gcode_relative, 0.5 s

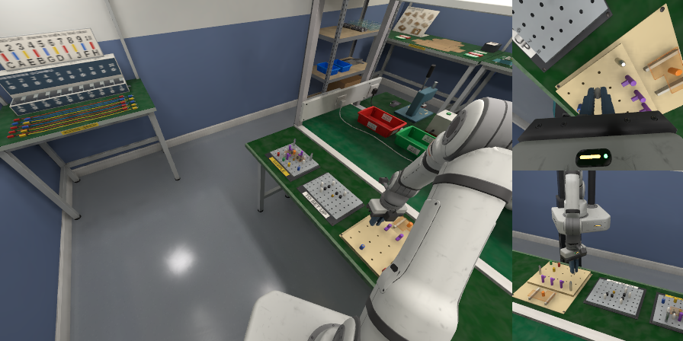R 539 -131 835, -1 0 -100, 32 -95 0, 11. Base. Camera 0 175 1551, 66 22 -72, 31 -95 0

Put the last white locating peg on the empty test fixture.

G91 G1 X85.2 Y68.8 Z-10.2 A0.0 B0.0 C0.0 S0.0
